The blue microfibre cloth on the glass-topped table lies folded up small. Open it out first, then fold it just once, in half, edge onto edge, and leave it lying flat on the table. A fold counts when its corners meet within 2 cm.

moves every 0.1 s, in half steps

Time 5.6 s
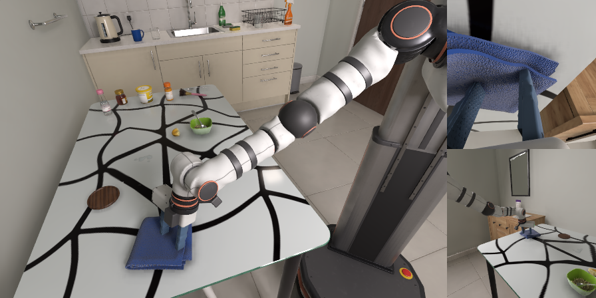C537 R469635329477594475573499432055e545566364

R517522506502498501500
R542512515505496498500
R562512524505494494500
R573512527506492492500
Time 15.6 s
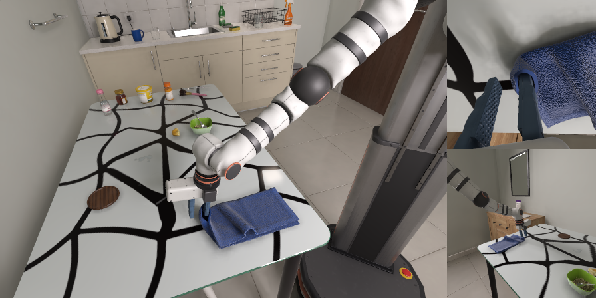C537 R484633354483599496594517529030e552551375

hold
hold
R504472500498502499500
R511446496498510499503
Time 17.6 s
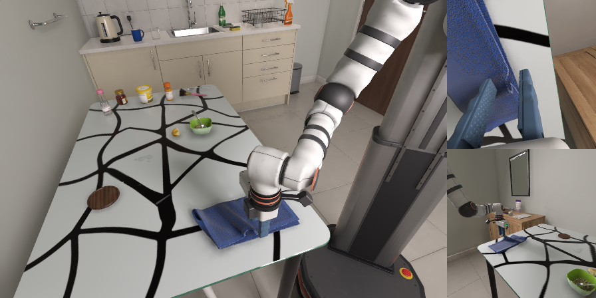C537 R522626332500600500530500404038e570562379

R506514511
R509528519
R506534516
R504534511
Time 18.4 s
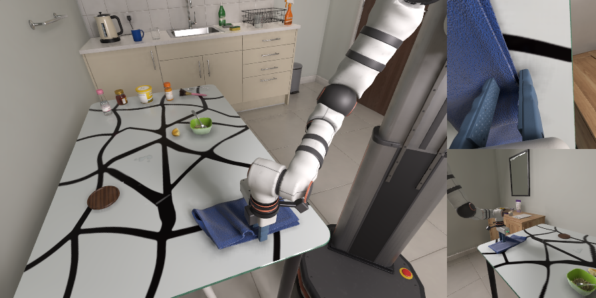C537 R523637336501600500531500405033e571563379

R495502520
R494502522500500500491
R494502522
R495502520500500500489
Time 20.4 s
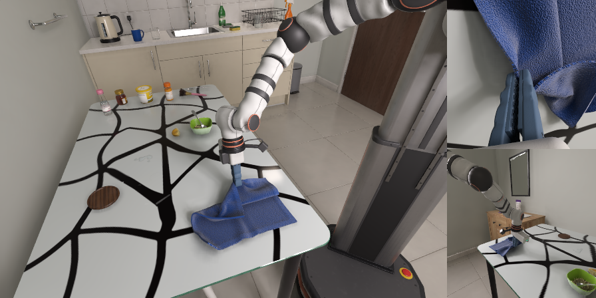C537 R509631381507597478530477407004e551531415

R477508575495502497500
R480514568496502498500
R482518558
R487518547500500500511
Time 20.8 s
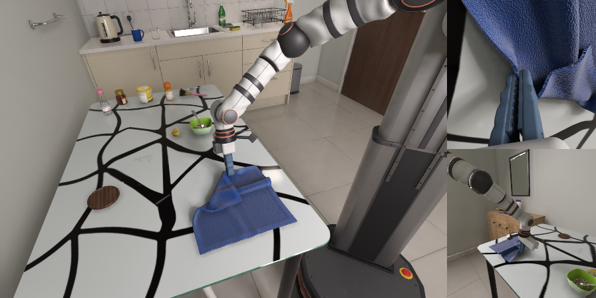C537 R504634395508596475529474408004e551533412

hold
R504502500502500501526
R506496492
R505496489500500500500
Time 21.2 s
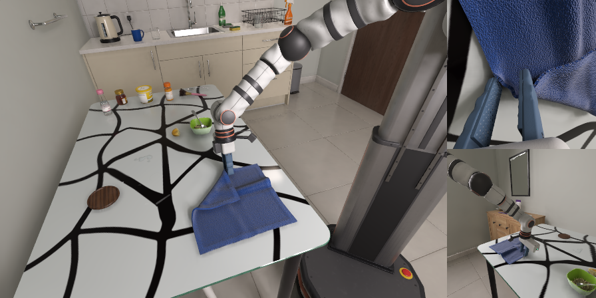C537 R504635396508597475529474408030e551535411

hold
hold
R503498497
hold
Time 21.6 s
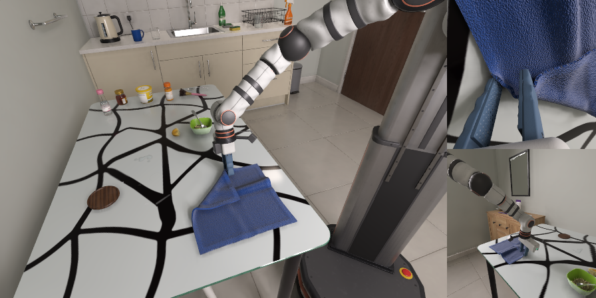C537 R504635396508597475529474408030e551535411

hold
hold
hold
hold
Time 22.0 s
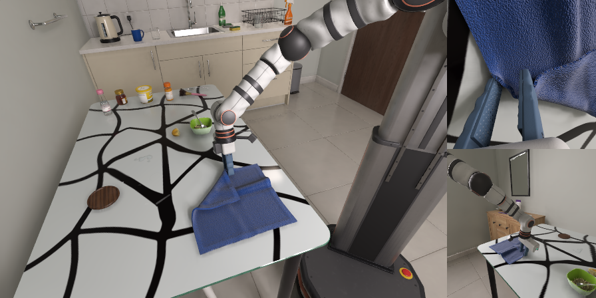C537 R504635396508597475529474408030e551535411

R502496496
hold
hold
hold
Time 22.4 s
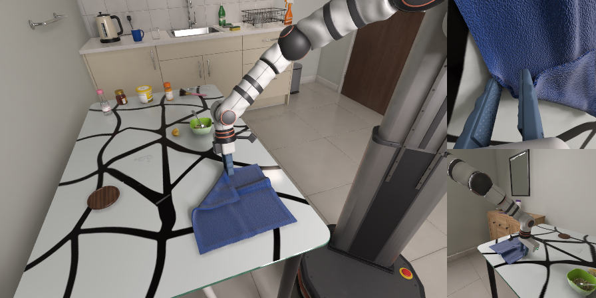C537 R504634395508597475529474408030e551535411

R500472500
R501446494502500501500
R509442462504500500500
R518452427509498500503
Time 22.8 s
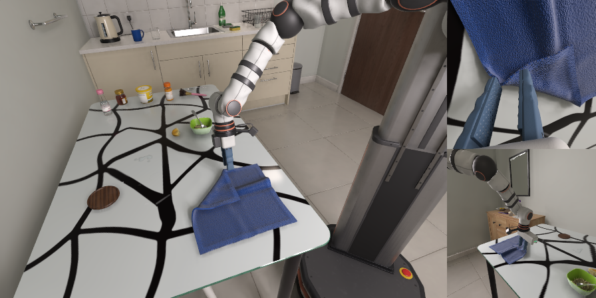C537 R505625390507597478529477407030e546521414

R526472404513498501500
R530488393513500501503
R525492388511500505500
R523494387512500508500
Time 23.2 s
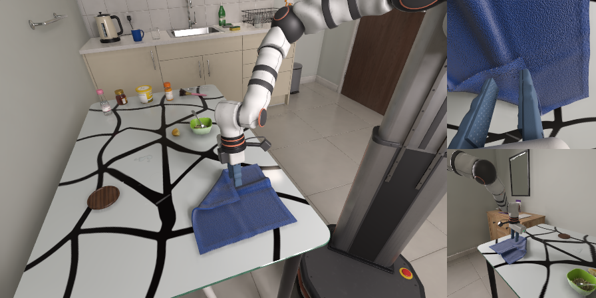C537 R509622367505599488531487406035e546524413

R521496387514502508500
R522498385513502506503
R525506384512500503500
R524518390510500502500
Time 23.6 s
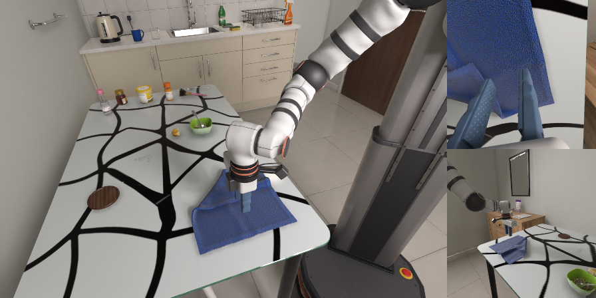C537 R513622343501600498530498405038e559553396

R522530413506500501500
R518538442
R513526473
R508510493
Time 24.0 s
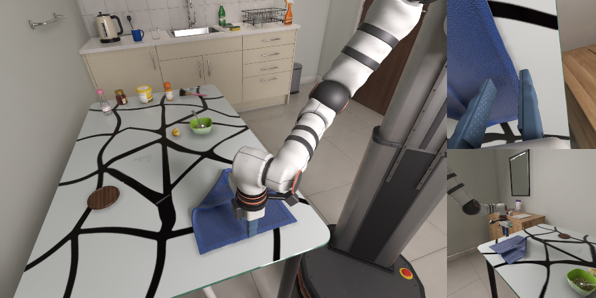C537 R515628333501600500530500405038e566560377

hold
R503500499
hold
R502496501502498501500
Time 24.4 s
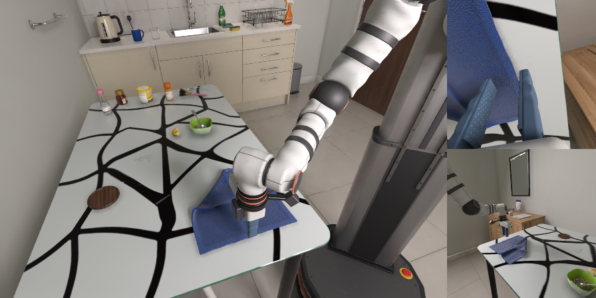C537 R516628333501600500530500405038e566560377

R501480516502490501500
R499466537500476500497
R495472573498456499500
R494484603500436500500
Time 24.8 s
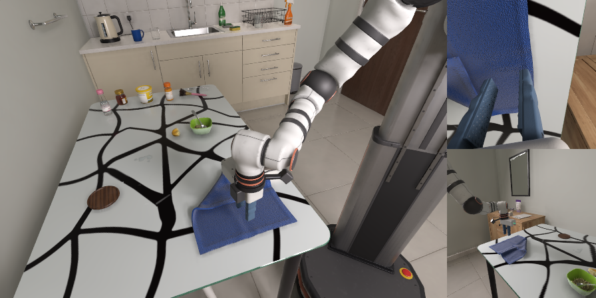C537 R515622345500600500553500415035e563557389

R493492616500426500500
R495498612500428500500
R497516584500446500500
R499530555500464500500
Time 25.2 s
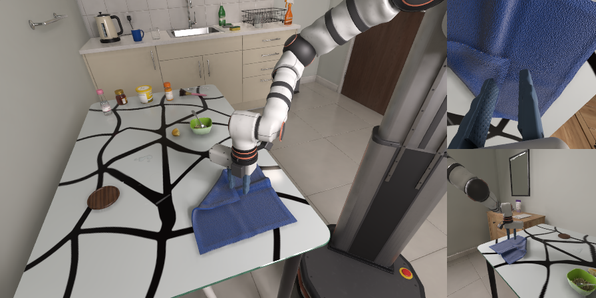C537 R514625366500600500586500449035e555540411

R499522526500482500500
R501508507
hold
hold
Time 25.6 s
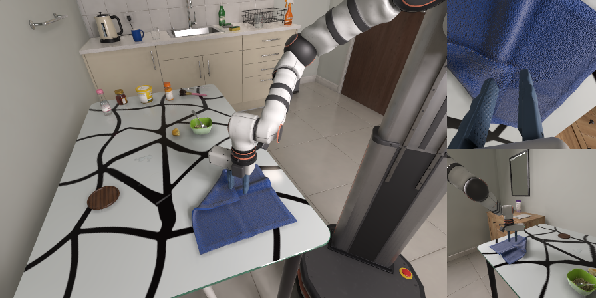C537 R514627368500600500588500453035e556540412

hold
hold
R502514492500496500500
R501528487500494500500
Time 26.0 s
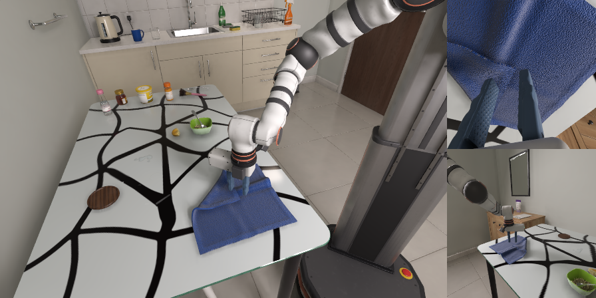C537 R514629367500600500589500455035e557542411

R502534490
R503532493502498501500
R503530497
R500528500500500500491
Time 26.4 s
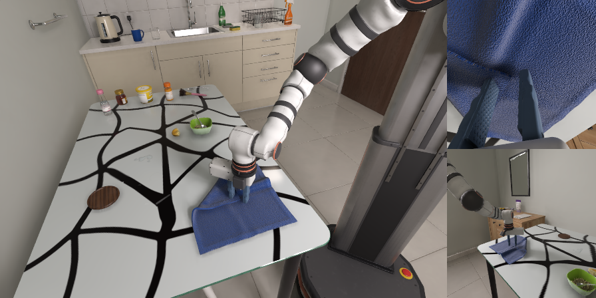C537 R514636366500600500590500456035e562550405

R494516504
R487504505499500502482
R483500508
R483500508500500500492
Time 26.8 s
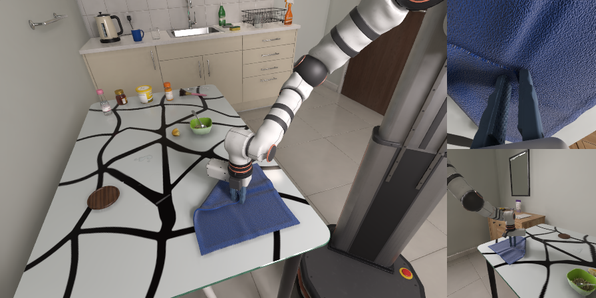C537 R511637368500600500590500456012e561551402

R483500508
R486500507500500500492
R489500506
R491500505
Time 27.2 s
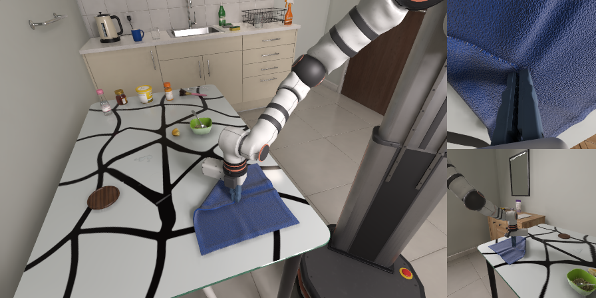C537 R508637369500600500590499456002e559551401

R495500502
hold
hold
hold
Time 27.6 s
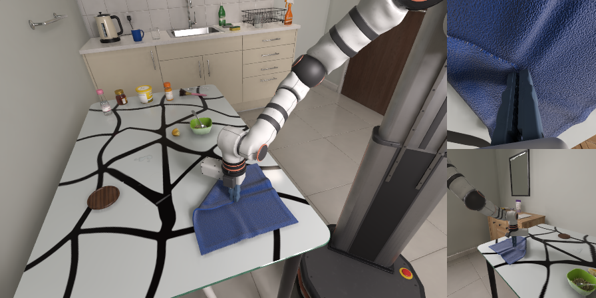C537 R507637369500600500590500456002e559551401

R486486507
R468470512
R454466519502502505500
R445470523500504513500
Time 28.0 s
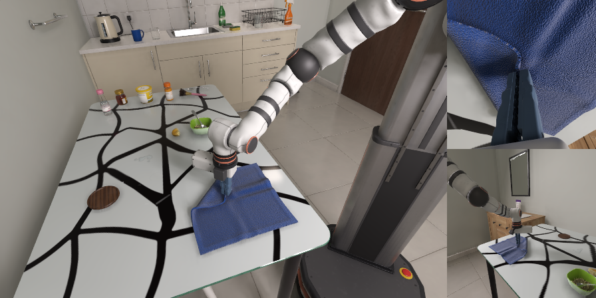C537 R499632373497600500589502455002e555547402

R436476528500506520500
R431484530499506526500
R427492530498508532500
R428502528499510537500
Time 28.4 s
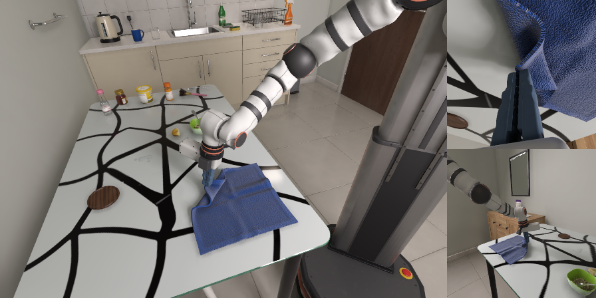C537 R483629380478598500585519450002e553544402

R433510526496510538500
R438514524497510536500
R448518522497508530500
R459518517497506525512
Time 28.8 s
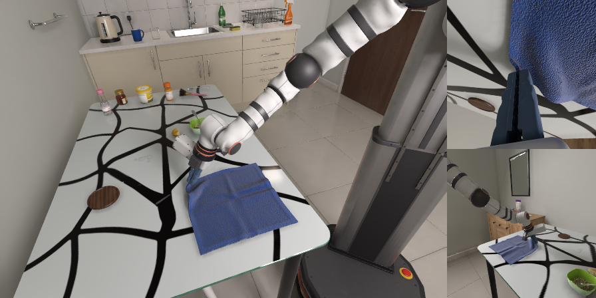C537 R470632386456590499575536445002e554548395

R480512506500504515500
R499506497501502507527
R510504493501500503500
R511502494
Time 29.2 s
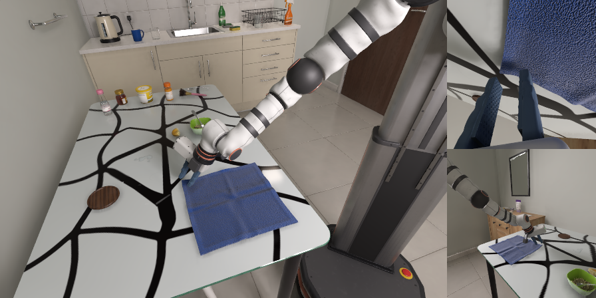C537 R469634385452588500573540444029e554550391

R508500497
hold
hold
R503468499
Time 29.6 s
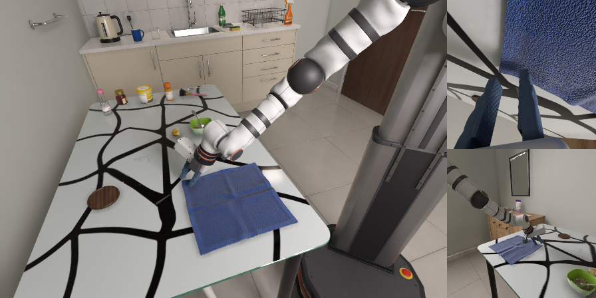C537 R470634385452588500572540444029e555551391

R508442493499502497503
R533442467494510489503
R560456437489520480500
R575474418489526475500
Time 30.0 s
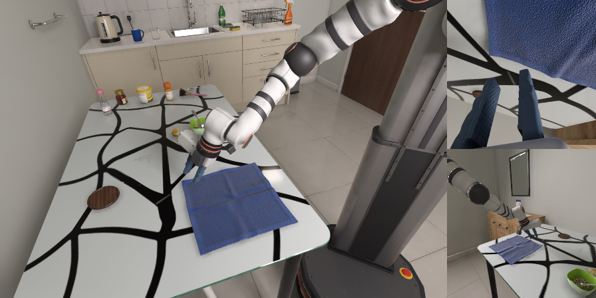C537 R478623376460592500569530435032e554544405

R581488410489530471500
R584494409489532471500
R584494409492532470504
R584494409493532468500
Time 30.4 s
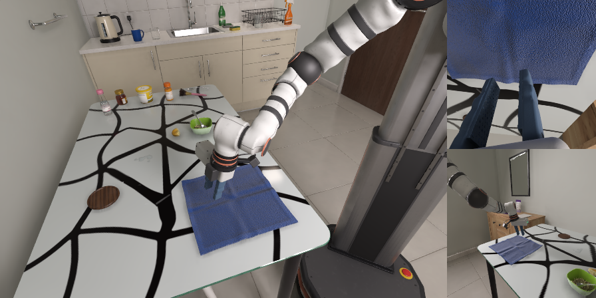C537 R495622357480598501555512417036e556549400

R583494406494532471505
R582502408497532472500
R580512411498530475500
R565526431499524484500
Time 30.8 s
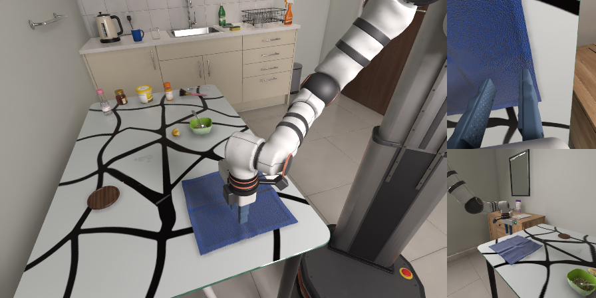C537 R512623337498600500536501407038e562557384

R544536452499516493500
R524526476499508497500
hold
hold
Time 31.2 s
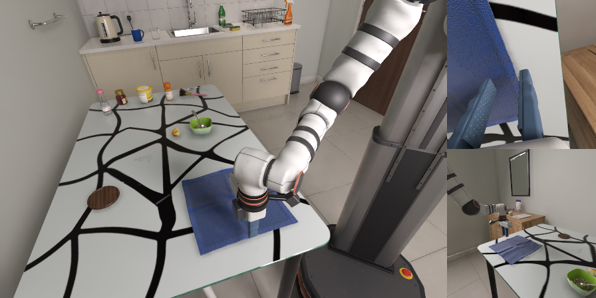C537 R516628333500600500530500405038e566560377

hold
hold
hold
hold
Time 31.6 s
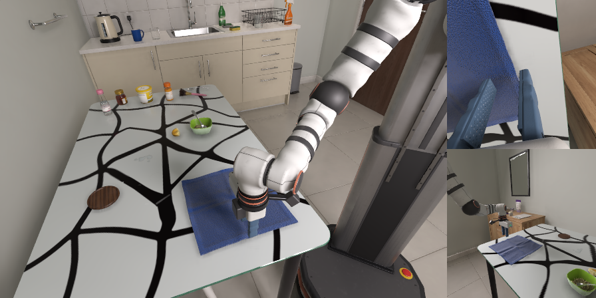C537 R516628333500600500531500405038e566560377

R501500503
hold
hold
hold
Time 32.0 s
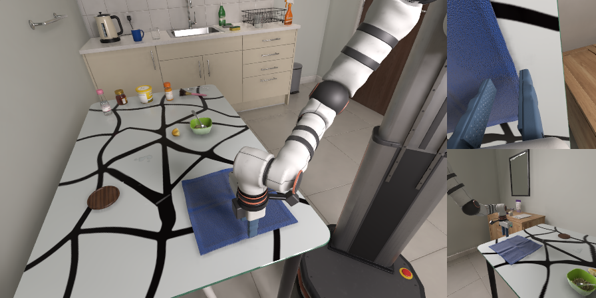C537 R516628333500600500531500405038e566560377

R501514498
R501528498
R501532498
R500534500500498500497
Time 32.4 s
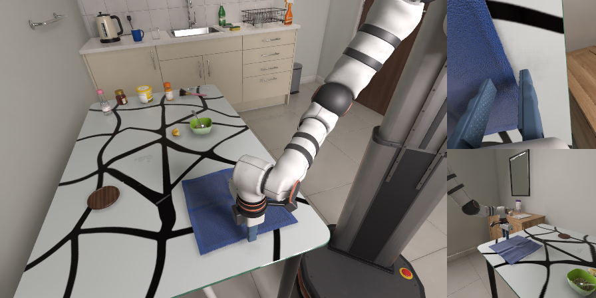C537 R515634333501600500531500405038e566560374

R500532500
R501530503502498501490
R498518508
R498506514499500502490
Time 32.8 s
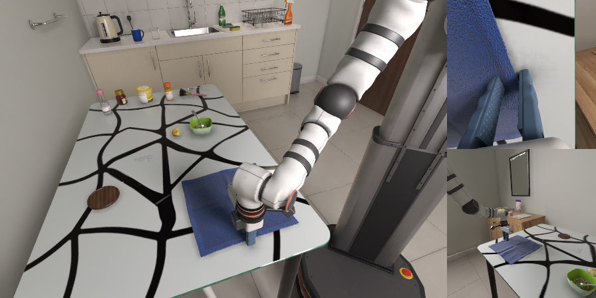C537 R515638334500600501532501405023e566560371

R495506520
R495508520498500499491
R494508522
R496506518499500497491
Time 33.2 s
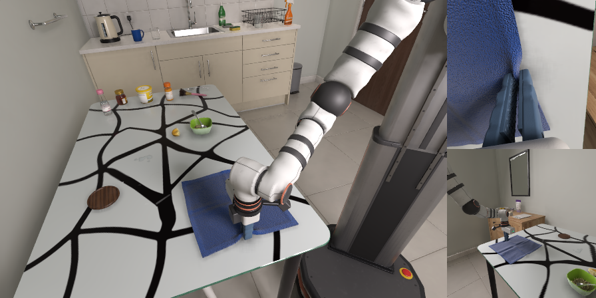C537 R513638339500600501532501405005e565560375

R497508516
R499508513
R500508509
R502508505
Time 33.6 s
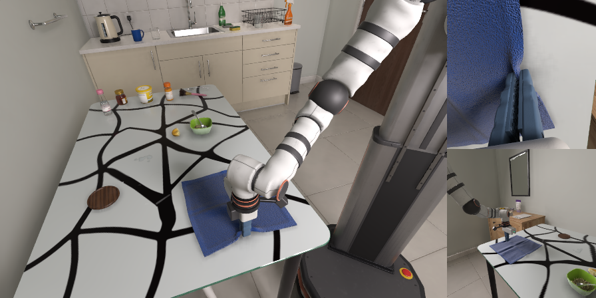C537 R512638340500600500532500405004e565559376

hold
hold
R499476513498502499500
R495450526496502498500
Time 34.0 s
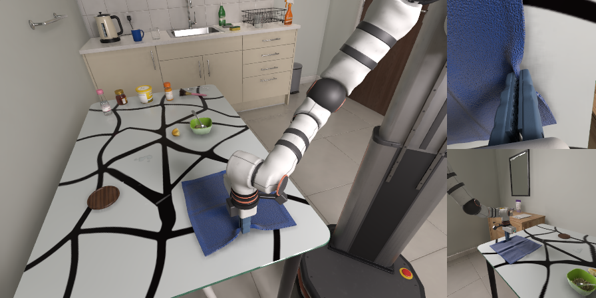C537 R512635342500600499531499405004e564559379

R488456545491500496500
R481476566487498494500
R475488583483498494500
R470492594481500493500
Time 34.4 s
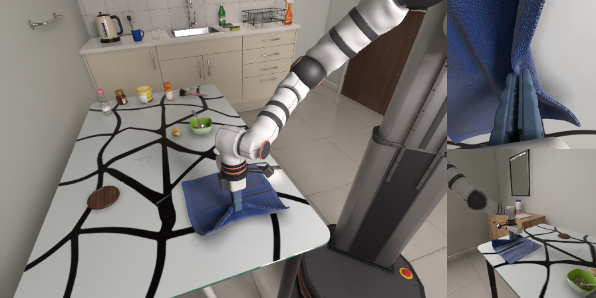C537 R507630358504599489532488406004e558551398

R467490600484500492500
R465486600487500494500
R467488595
R470492590
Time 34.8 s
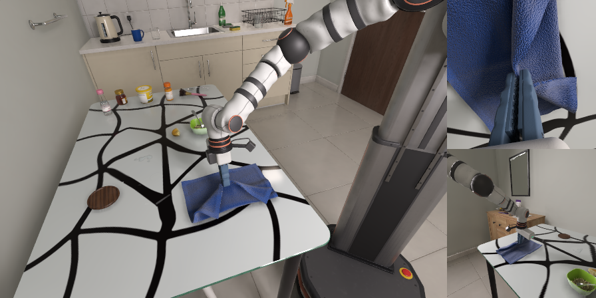C537 R499628379507598481532479407004e550536408

R473498582500502500500
R476506571502500501500
R484524550509500504500
R495538526517500506500
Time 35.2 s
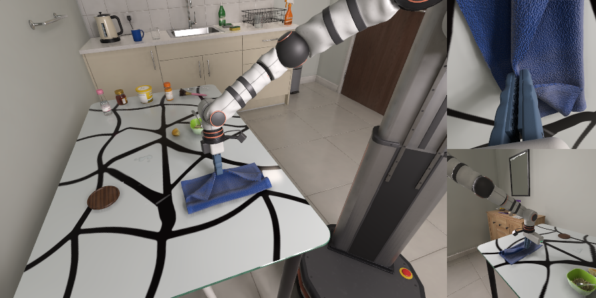C537 R494632394506599484531483407004e549538405

R501526507514500504500
R504508500
hold
hold
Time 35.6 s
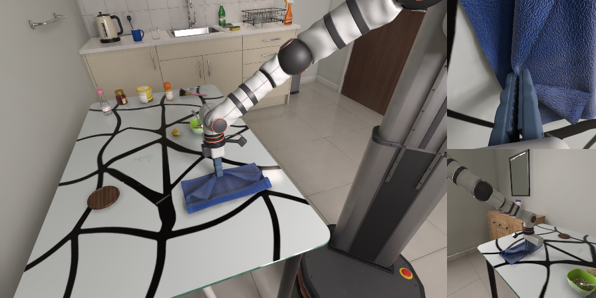C537 R494634394504599488532488406004e550541401

hold
hold
R504498495
R505498494
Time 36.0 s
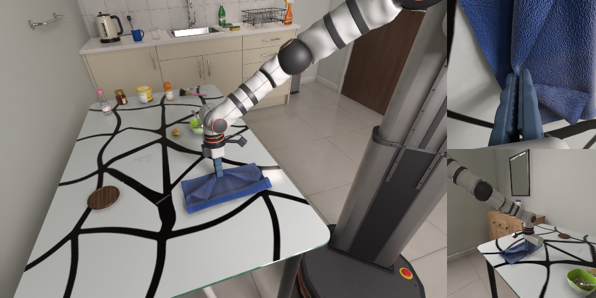C537 R495634394505599488532487406004e550541401

hold
hold
hold
R504496495500500500511
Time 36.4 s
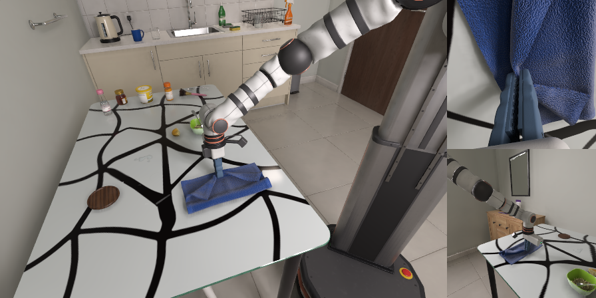C537 R495634394505599488532487406004e550541402

R505496494500500500526
R506496492
R507492490
R503474493502500501500
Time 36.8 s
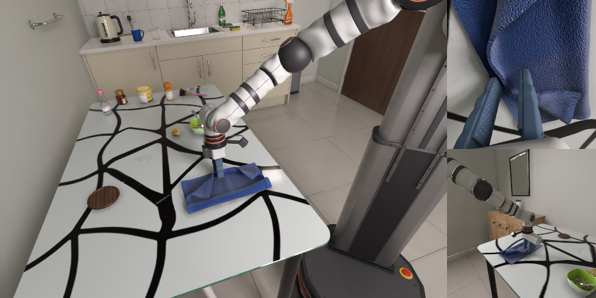C537 R495633392505599489532488406030e550540403

R503456497504504500500
R523446489509520495500
R547446475514540493500
R569462464521556492500
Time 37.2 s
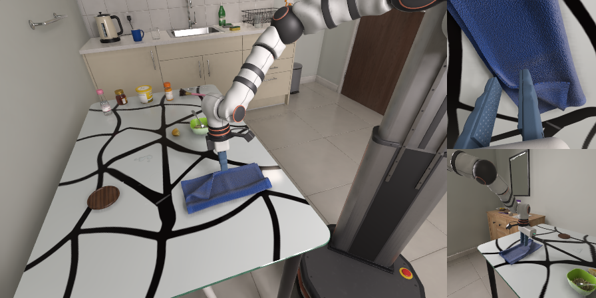C537 R501622389506600497511496401030e546524413

R584482457523568493504
R584492455522574499500
R581500458518570504500
R561514468503554508500
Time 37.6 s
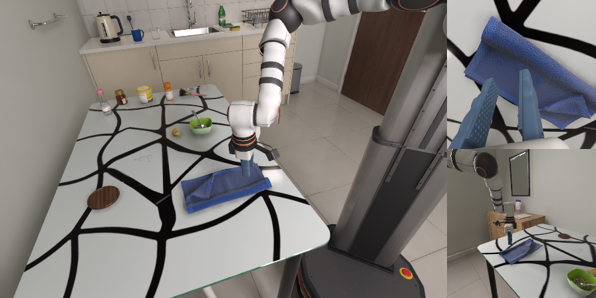C537 R518622379506599508460510409034e545519414

R538528480491534511500
R520522489492516507500
R507508494497506503500
hold
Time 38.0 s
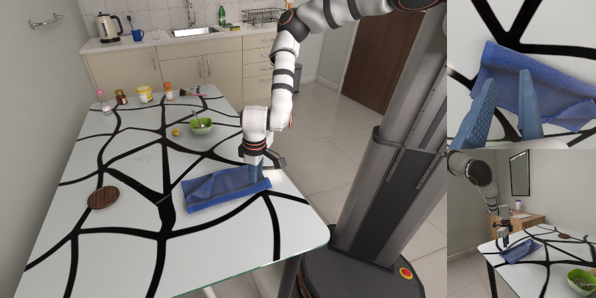C537 R522626378502600503450504414034e551526418

hold
R501498498
hold
R495490497501488498500
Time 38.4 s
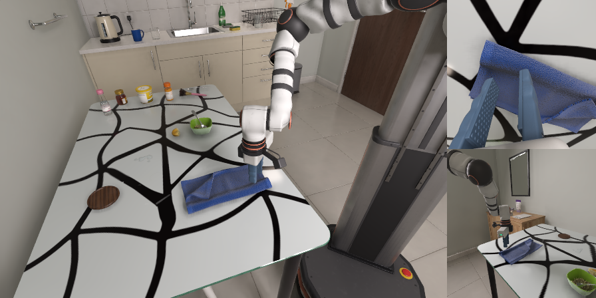C537 R522625377502600503451504413034e551526418

R483474494504468495500
R468466492505446494500
R458470490502426492500
R453472487498416495500
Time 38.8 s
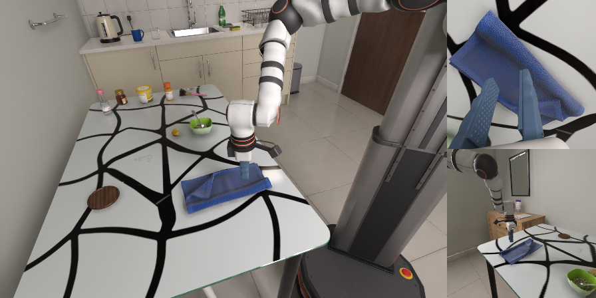C537 R514619376505600506495507400034e545520413

R452474489495414497500
R452476489492414498500
R450476488491414500500
R450478488492414503500
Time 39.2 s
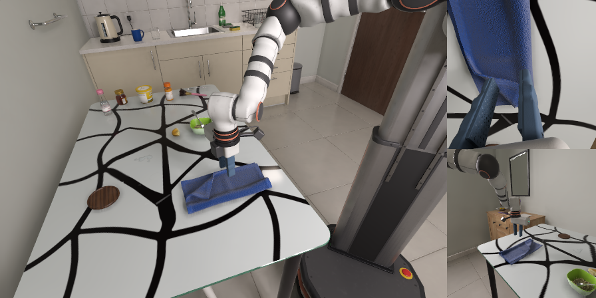C537 R503614374503600503557501418034e542519410

R452478489494414504500
R453478487494416504500
R455478488497420503500
R467484491499438502500
